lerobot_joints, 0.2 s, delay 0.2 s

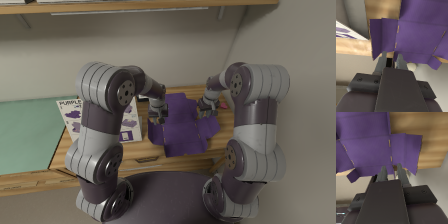R joints 2 20 17 99 0 44 -14, 450 -203 173, -1 0 -100, 21 -98 0, 30. L joints -22 24 6 110 0 41 24, 407 47 173, -1 0 -100, 4 -100 0, 30. Torso joints 710. Base. Head 0 52. Camera 17 -1 759, 61 0 -79, 0 -100 0
{"right_j1.pos": 1.9, "right_j2.pos": 20.2, "right_j3.pos": 16.7, "right_j4.pos": 99.3, "right_j5.pos": -0.2, "right_j6.pos": 44.2, "right_j7.pos": -14.1, "right_grip.pos": 32, "left_j1.pos": -22.2, "left_j2.pos": 23.8, "left_j3.pos": 5.8, "left_j4.pos": 109.9, "left_j5.pos": 0.3, "left_j6.pos": 40.9, "left_j7.pos": 24.3, "left_grip.pos": 32, "t1.pos": 710.3, "forward.pos": 0.0, "left.pos": 0.0, "turn_left.pos": 0.0, "pan.pos": 0.0, "tilt.pos": 52.0}

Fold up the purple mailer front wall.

{"right_j1.pos": -2.2, "right_j2.pos": 20.8, "right_j3.pos": 18.2, "right_j4.pos": 100.2, "right_j5.pos": -0.3, "right_j6.pos": 41.2, "right_j7.pos": -27.1, "right_grip.pos": 32, "left_j1.pos": -25.2, "left_j2.pos": 20.7, "left_j3.pos": 8.3, "left_j4.pos": 115.3, "left_j5.pos": 0.0, "left_j6.pos": 36.2, "left_j7.pos": 10.8, "left_grip.pos": 32, "t1.pos": 710.4, "forward.pos": 0.3, "left.pos": 0.0, "turn_left.pos": 0.0, "pan.pos": 0.1, "tilt.pos": 52.0}
